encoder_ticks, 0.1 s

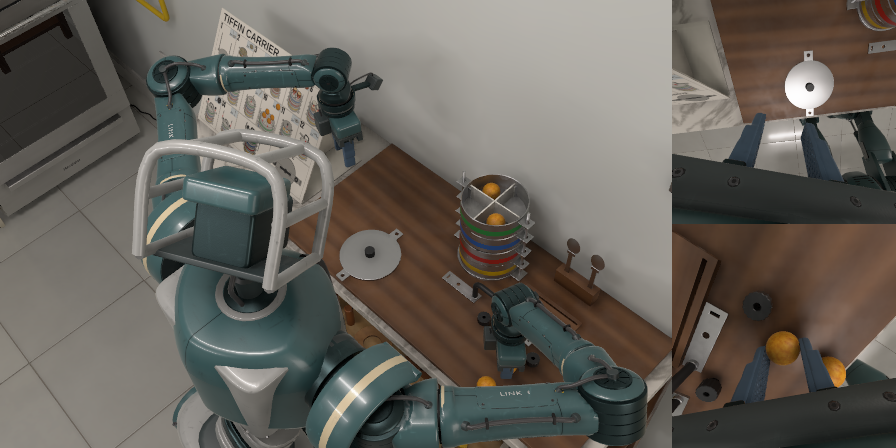R joints 95 46 -123 114 81 -62 116, 388 -198 38, 0 0 -100, -71 -70 0, 34. L joints 112 58 -98 111 105 -95 32, 416 252 273, 1 -1 -100, -35 -94 1, 41. Torso joints 385. Base. Camera -217 -587 1378, 36 51 -78, 74 -67 -10
3133,2567,647,3349,2965,1347,3363,34,3319,2706,936,3307,3240,965,2416,41,385,0,0,2048

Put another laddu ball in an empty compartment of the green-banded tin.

3160,2577,654,3366,2988,1328,3358,28,3319,2706,937,3309,3240,965,2416,41,385,0,0,2048
